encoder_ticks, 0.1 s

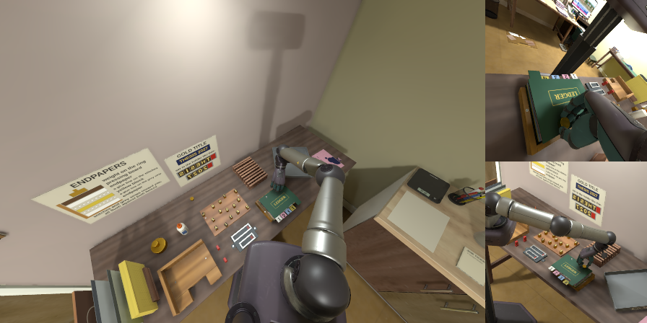R joints 12 97 55 46 127 -94 24, 548 61 81, -1 -1 -100, -100 -5 1, 15, tips 12 34 123, 21 64 125, 4 64 126, -13 59 122, -28 61 109. Torso joints 896. Base. Camera 17 171 974, 60 14 -79, 22 -97 0
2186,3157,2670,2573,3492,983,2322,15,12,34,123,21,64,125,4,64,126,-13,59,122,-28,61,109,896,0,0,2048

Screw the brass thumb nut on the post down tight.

2208,3160,2681,2580,3518,1002,2386,1,21,56,114,20,53,121,5,55,122,-13,59,122,-28,61,110,896,0,0,2048
